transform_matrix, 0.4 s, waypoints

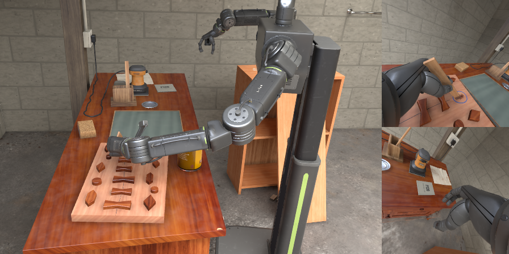R 343 -469 230, 0 0 -100, 90 -44 0, 50, tips 13 8 105, 20 70 105, 6 71 106, -9 34 55, -18 33 50. L 582 349 113, 0 -88 -48, -100 1 -2, 0, tips 13 -30 104, 20 -42 105, 6 -44 105, -9 -36 47, -18 -35 43. Base. Camera 281 1426 720, 6 -90 -44, -100 -9 4
right matrix: 0.436 0.900 0.005 0.343 0.900 -0.436 0.002 -0.469 0.004 0.004 -1.000 0.230; gripper: 0.050; thumb: 0.013 0.008 0.105; index: 0.020 0.070 0.105; middle: 0.006 0.071 0.106; ring: -0.009 0.034 0.055; little: -0.018 0.033 0.050
left matrix: -0.023 -1.000 0.005 0.582 -0.478 0.007 -0.878 0.349 0.878 -0.022 -0.478 0.113; gripper: 0.000; thumb: 0.013 -0.030 0.104; index: 0.020 -0.042 0.105; middle: 0.006 -0.044 0.105; ring: -0.009 -0.036 0.047; little: -0.018 -0.035 0.043
base: 0.000 0.000 0.000

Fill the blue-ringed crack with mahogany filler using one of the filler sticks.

right matrix: 0.436 0.900 0.005 0.343 0.900 -0.436 0.002 -0.469 0.004 0.003 -1.000 0.230; little: -0.018 0.033 0.049
left matrix: -0.023 -1.000 0.004 0.583 -0.479 0.008 -0.878 0.341 0.877 -0.022 -0.479 0.107; thumb: 0.014 -0.047 0.098; index: 0.019 -0.036 0.103; middle: 0.005 -0.037 0.102; ring: -0.009 -0.035 0.047; little: -0.018 -0.035 0.042
